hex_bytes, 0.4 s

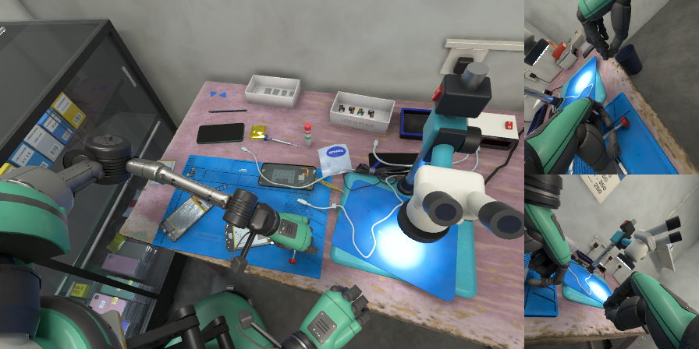R 75 619 88, 49 79 37, 56 -61 56, 0, tips 13 40 123, 21 48 125, 4 50 125, -12 51 122, -28 53 109. L -22 689 206, 0 100 8, -97 -3 25, 3, tips 19 -34 105, 19 -60 107, 7 -45 63, -10 -43 56, -22 -41 51. Camera 694, -13 84 52, 99 15 0

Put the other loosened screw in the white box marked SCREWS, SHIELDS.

800800800800800800FF78008008008008008008008008008008008008008008007D782E6C381B812960F537F280E80D7F77F280280080784880380C83980480D83B
